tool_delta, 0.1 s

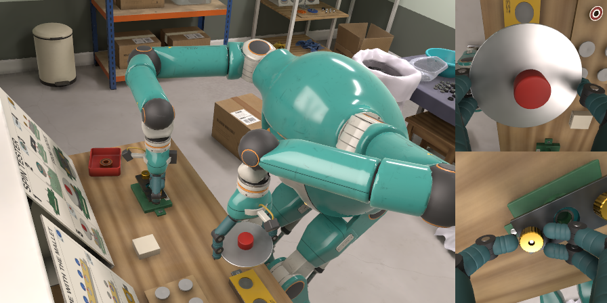R -103 754 887, 0 100 0, -9 0 100, 25, tips 0 -22 130, 12 20 131, -12 20 130. L 100 669 650, 0 100 0, -89 0 -46, 93, tips 0 58 145, 12 -54 147, -12 -51 147. Base. Camera 797, 6 56 82, 99 -10 0

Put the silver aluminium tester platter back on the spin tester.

R500500501500500515490t500505500i500495500m500495500 L500500500500500500485t500484500i500514501m500507501
